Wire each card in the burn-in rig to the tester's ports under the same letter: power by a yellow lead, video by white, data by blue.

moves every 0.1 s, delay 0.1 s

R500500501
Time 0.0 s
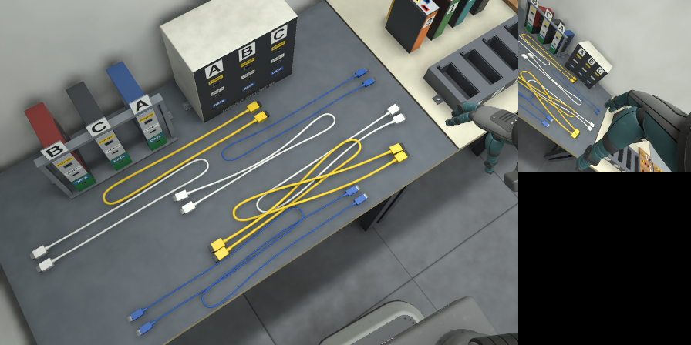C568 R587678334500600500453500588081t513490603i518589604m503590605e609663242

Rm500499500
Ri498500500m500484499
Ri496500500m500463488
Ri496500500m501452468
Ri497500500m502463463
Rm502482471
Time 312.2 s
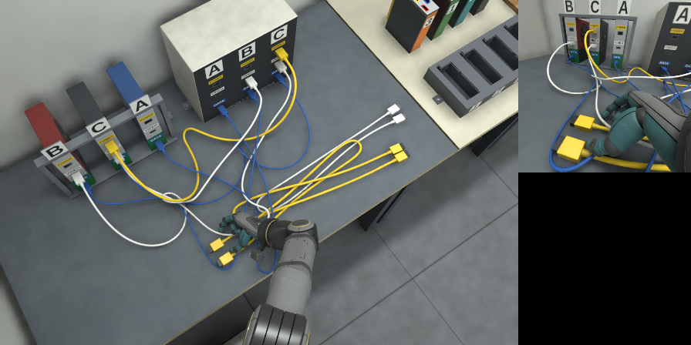C568 R482777320443576471455500589028t512511604i513567605m505536562e507688259

hold
Rt501499501
hold
Rt501500501
hold
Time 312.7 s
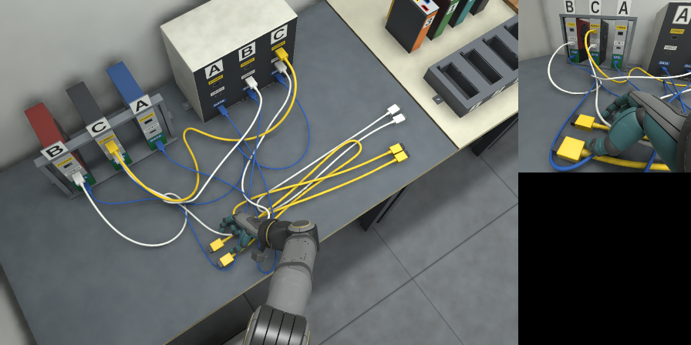C568 R482777320443576471455500589028t512511605i513567605m505536562e507688259

hold
R500496500
R499493500t501502499i500498500
R498491499500499500500t500505499i500495500
R497492499
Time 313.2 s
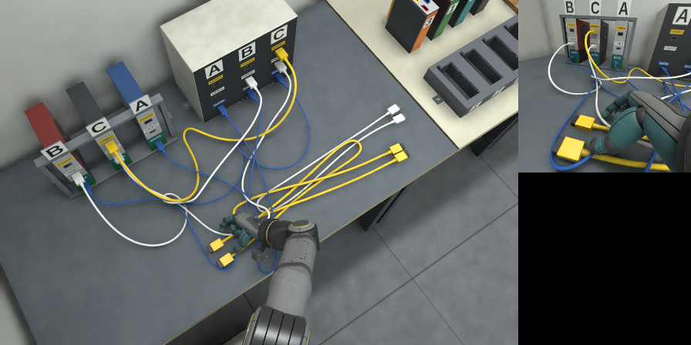C568 R482776320443576471455500589027t513512605i513566605m505536562e507688258

R496495499500497500500t500504500i500496500
R495497498500497500500t500504500i500496500
R494499498500496500500
R494499498500496500500t500503500i500497500
R494500498500496500500t501512497i501488497m500500498
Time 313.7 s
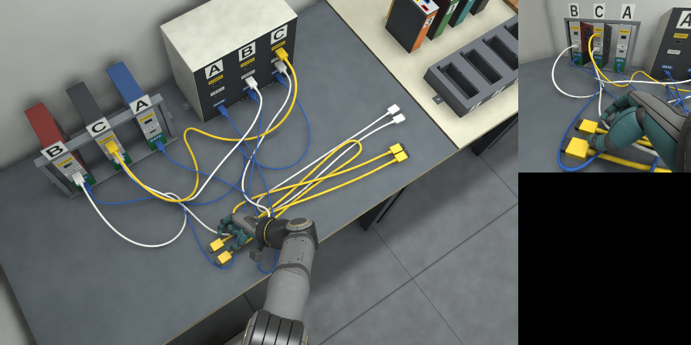C568 R480774319444577469452500588018t513518604i513560605m505536562e506687257

R494500498500496500500t500502500i500498500m500501500
R494500498500496500500t500511497i501489497m500500498
R494501498500496500500t499495502i499506502m500500501
R496505499i499505501
R498509499500498500500
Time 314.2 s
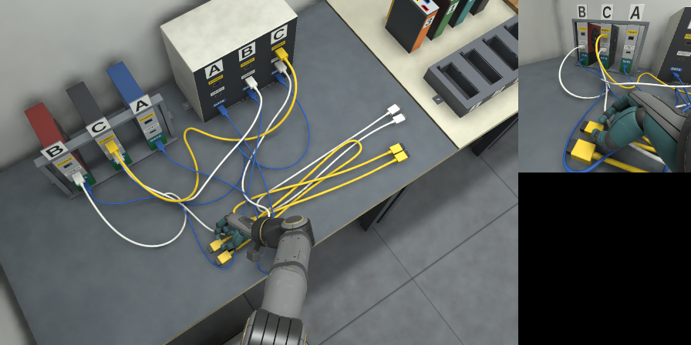C568 R478774318445577466447500585005t513527603i514551604m505536561e506687257

R500510500
R501508501t500498500
R501505501
hold
Rt499498500
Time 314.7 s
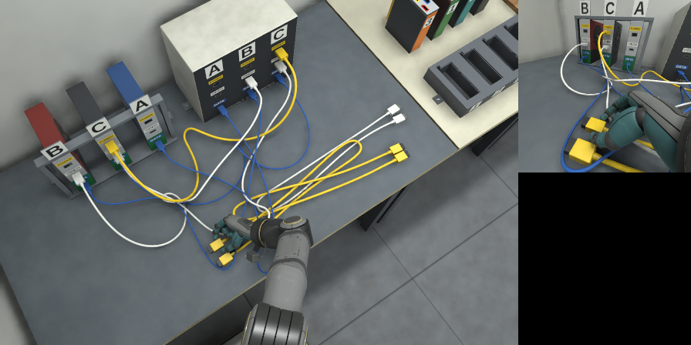C568 R478777318446577465446500584014t513521605i513559605m505536562e506688260

Rt499503500i500498500
Rt499505500i500496500
Rt500505500i500496500
Rt500505500i500495500
Rt500501500i500499500
Rt501511497i502489497m500500499
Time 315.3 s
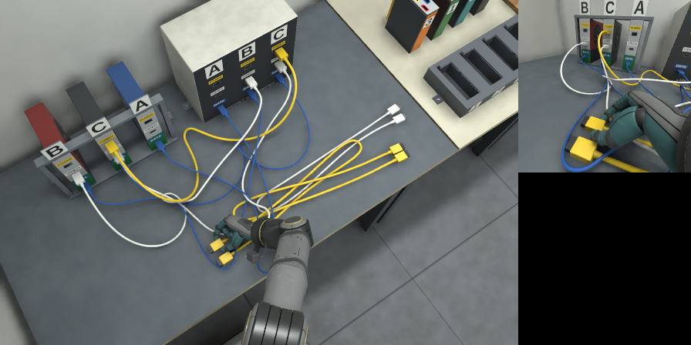C568 R478778318446577465446500584009t513525605i513556606m505536562e506688260

Rt502521492i503479492m500500497
Rt503528487i505472487
Rm500500497
Rt503527488i505472487m500500497
hold
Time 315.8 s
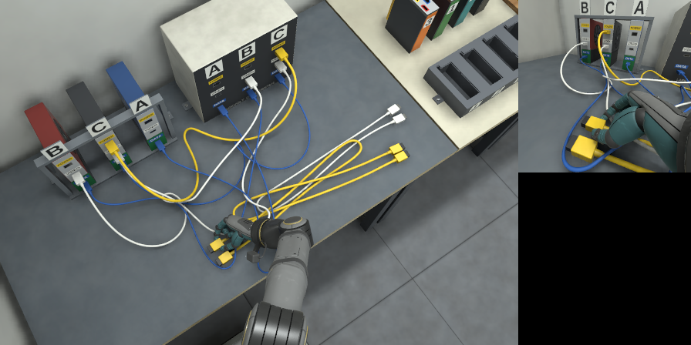C568 R478778318446577465446500584006t513527604i513554605m505537559e506688260

Ri505472487m500500497
hold
hold
R499497501m500500498
R497494501500501500500
